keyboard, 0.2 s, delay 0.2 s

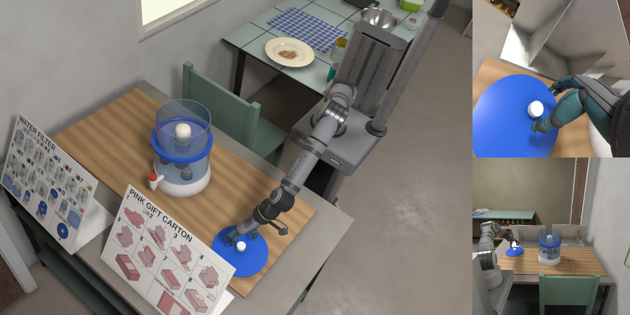R 162 1230 710, 0 100 1, -96 0 -28, 67, tips 13 0 105, 20 79 106, 5 79 105. Base. Camera 1317, 9 75 66, 99 -11 0

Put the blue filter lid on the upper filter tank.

> f8 q1 x12 thumb 0 8 0 index 0 -8 0 middle 0 -8 0
